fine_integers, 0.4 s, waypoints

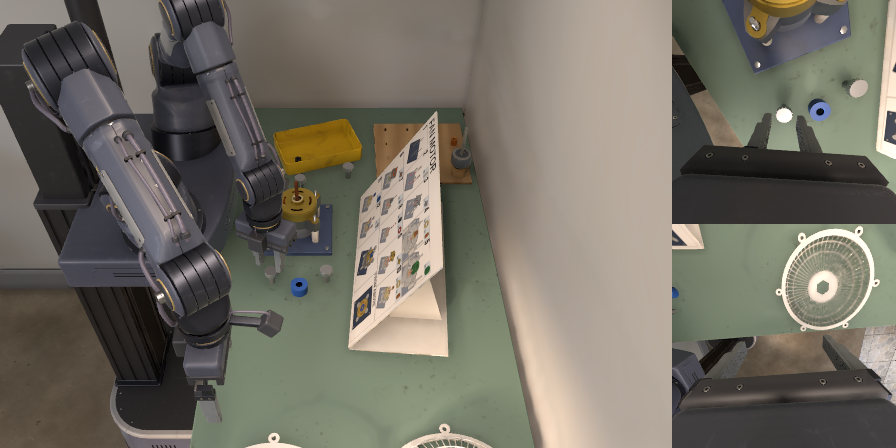R 231 -542 256, 0 0 -100, 0 -100 0, 110. L 263 -166 65, 0 0 -100, 91 -42 0, 35. Base. Camera 402 -1026 1086, 0 69 -73, 100 0 0
23095,-54185,25592,-31401,-1,33,11000,26263,-16643,6514,26455,16883,-37,3524,0,0,0

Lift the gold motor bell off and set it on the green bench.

23090,-54166,25601,-31415,-1,22,11000,26845,-14927,14340,29020,11944,-62,7524,0,-5,-3
